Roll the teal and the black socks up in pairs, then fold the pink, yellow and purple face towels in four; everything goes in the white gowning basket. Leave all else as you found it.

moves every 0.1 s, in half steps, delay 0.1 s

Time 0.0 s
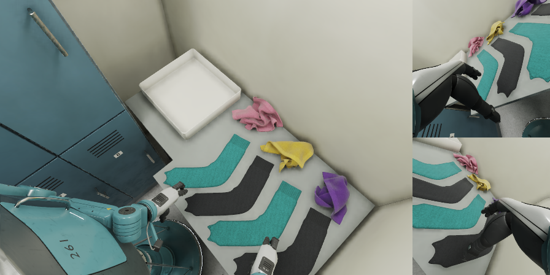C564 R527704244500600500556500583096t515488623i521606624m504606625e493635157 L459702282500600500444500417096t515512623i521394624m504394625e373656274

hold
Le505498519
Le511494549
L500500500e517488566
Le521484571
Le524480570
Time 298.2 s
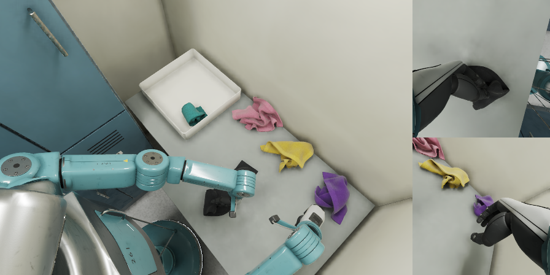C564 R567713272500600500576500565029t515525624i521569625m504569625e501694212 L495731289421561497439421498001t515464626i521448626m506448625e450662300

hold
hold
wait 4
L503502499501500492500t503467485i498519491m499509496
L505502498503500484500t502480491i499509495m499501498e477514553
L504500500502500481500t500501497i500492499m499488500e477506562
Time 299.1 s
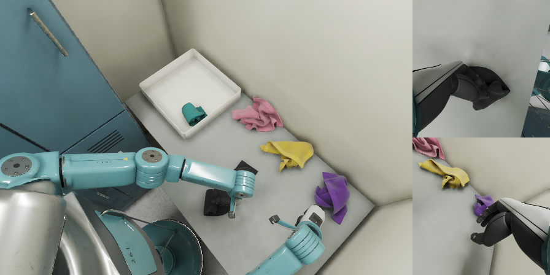C564 R567713272500600500576500565029t515525624i521569625m504569625e500694212 L495731289424565498435424498001t515464626i521448626m504448625e449663302

L504500500500498480500t500512499i500483500m500483501
L504500500500498480500t500515500i500481500m500485500e480502546
L506500501500500480500i500488500m500491500
L506498501500500480500t500504500i500496500m500497500
L507498499500500480500
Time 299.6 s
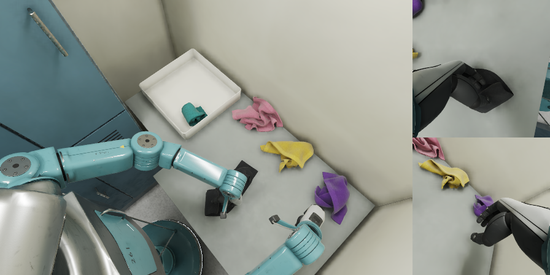C564 R567713273500600500576500565029t515525624i521569625m504569625e501694212 L497732289437577499423437497032t515477624i521429625m504430625e443665315

L509498500500500480500i500501500
L508498501500500480500
L506498501500500480500
L506498501501500483500
L504500500500500489500
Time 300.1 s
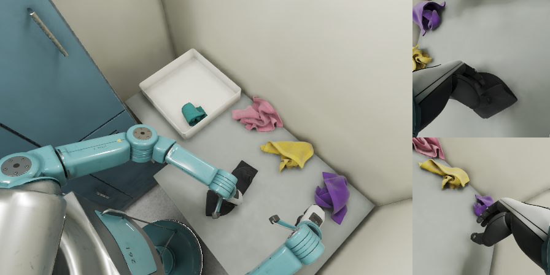C564 R567713273500600500576500565029t515525624i521569625m504569625e500694212 L500731289452588499412452497032t515477624i521430625m504430625e438667323

hold
hold
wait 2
L504494500
L508490501
L508482501499500497500
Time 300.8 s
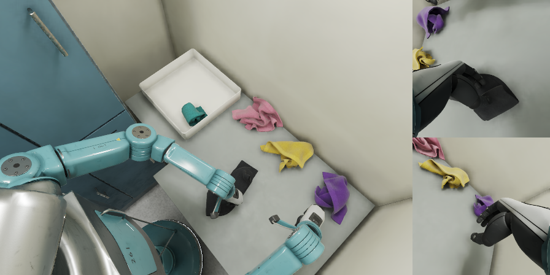C564 R567713273500600500576500565029t515525624i521569625m504569625e500694212 L501731289455589499411455497032t515477624i521430625m504430625e437667324

L508476501500500496500
L504468500501500494500
L501464498
L498464499500500496500
L497468501500500496500
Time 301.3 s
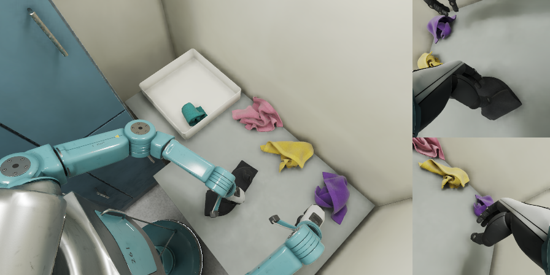C564 R567713273500600500576500565029t515525624i521569625m504569625e500694212 L502723289458591499409458497032t515477624i521430625m504430625e437664326

L497476501500500496500
L497484501
L498492499
L500498500
hold
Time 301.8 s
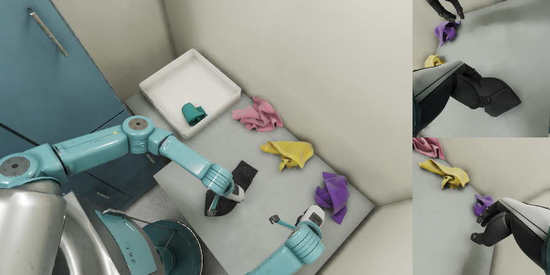C564 R567713273500600500576500565029t515525624i521569625m504569625e500694212 L502718289461592499408461497032t515477624i521430625m504430625e436663328

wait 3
L500502496501502498500
L497504488497506497500
L492508474494510493500e486526498
L487512466491512490500e475548491
L485512459489514484500e466562487
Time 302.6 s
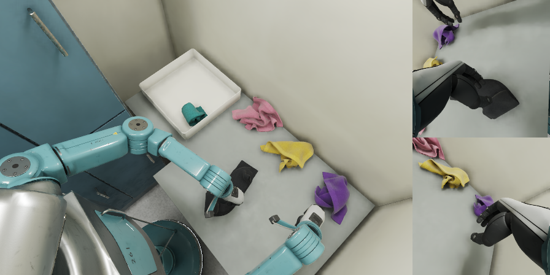C564 R567713273500600500576500565029t515525624i521569625m504569625e501694212 L501719287463593498407463502032t515477624i521430625m504430625e435665328

L486508457487516479500e458570482
L485504460489514475500e448576475
L482500472491510472500e437578470
L480498485493506471500e430578465
L478494499498500471500e426572461
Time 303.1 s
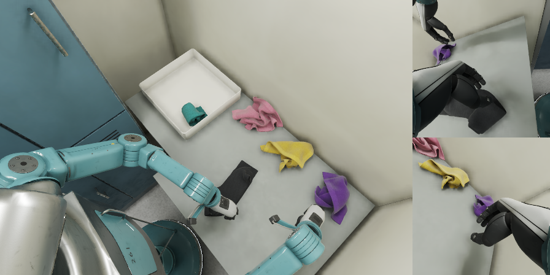C564 R567713273500600500576500565029t515525624i521569625m504569625e501694212 L498721276481598492403483516032t515477624i521430625m504430625e423684323

L476494516501494472500e422564459
L472494529504490476500e423554457
L471496537506488481500e428544460
L470498539509486484500e437534464
L471498537509488489500e446524468
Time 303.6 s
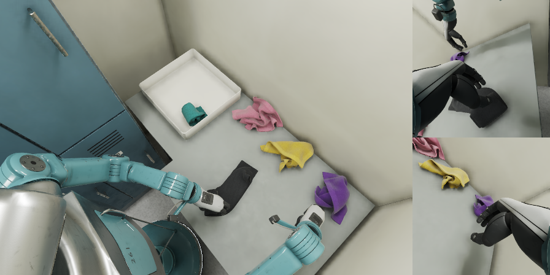C564 R567713273500600500576500565029t515525624i521569625m504569625e500694212 L492720281506600493401506511032t515477624i521430625m504430625e402700312

L476500531508490492500e460516476
L485500520506494496500e476508485
L493502510
hold
hold
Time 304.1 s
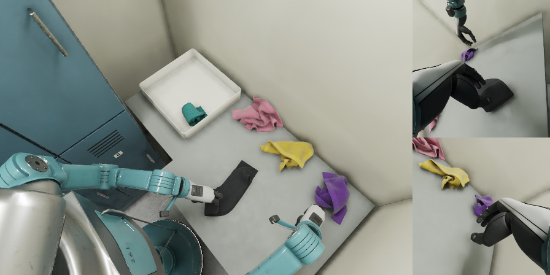C564 R567713273500600500576500565029t515525624i521569625m504569625e500694212 L487719289512599500401512504032t515477624i521430625m504430625e393704307

hold
L501504498499498497500
L499510497500498496500e489500510
L498518499499500493500
L499522502499500488500
L498528499499500487500
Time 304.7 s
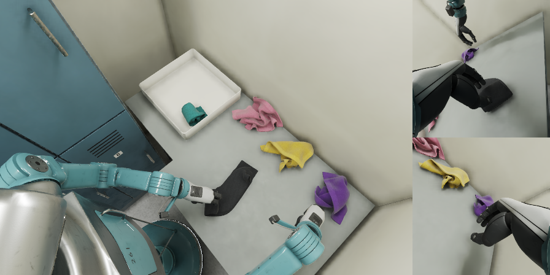C564 R567713273500600500576500565029t515525624i521569625m504569625e500694212 L487721288515599499401515503032t515477624i521430625m504430625e391704309

L496532498500500485500
L496536498500500489500
L498536499501500494500
L500532500
L500526500
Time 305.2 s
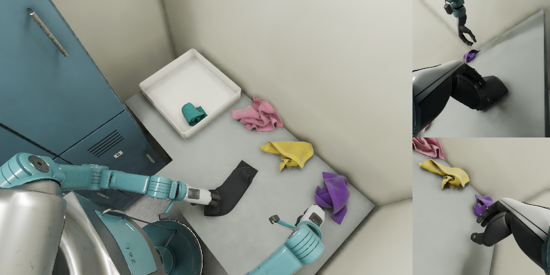C564 R567713273500600500576500565029t515525624i521569625m504569625e501694212 L487730288525597499403525503032t515477624i521430625m504430625e382705307

L500520500
L500514500
hold
hold
hold
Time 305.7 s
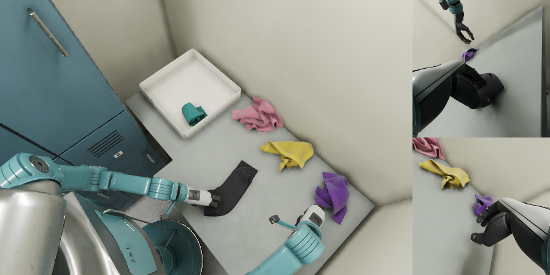C564 R567713273500600500576500565029t515525624i521569625m504569625e501694212 L487734288526597499404526503032t515477624i521430625m504430625e381705306

hold
L496500500498500499500
L491496500499500497500
L491496500500500496500
L493500501501500494500
L496508500499500493500
L496512500499500493500
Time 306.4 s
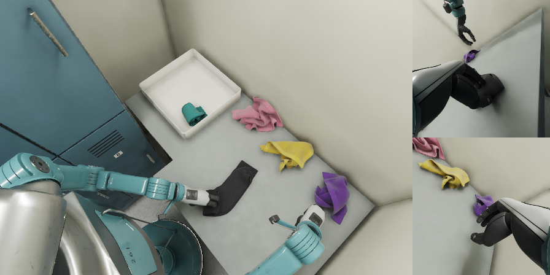C564 R567713273500600500576500565029t515525624i521569625m504569625e501694212 L485733288529596499404529503032t515477624i521430625m504429625e378705306

hold
hold
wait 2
L502504501t500497500i500504500m500504500
Lt500496500i500505500m500505500
L504506500t500496500i500506500m500505500
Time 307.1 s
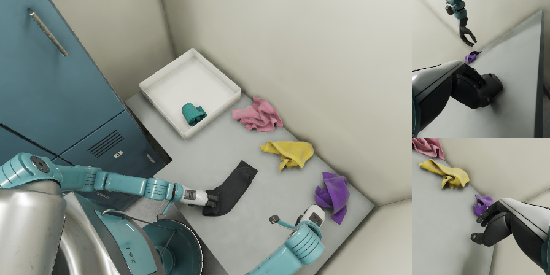C564 R567713272500600500576500565029t515525624i521569625m504569625e501694212 L485734288533594498406533503031t515476624i521430626m504430625e376705306

Lt500496500i500506500m500506500
L503504499t500496500i500506500m500506500
L503506499t500496500i500507500m500506500
Lt500496500i500508499m500506499
L500506500t500496500i500508499m500507499
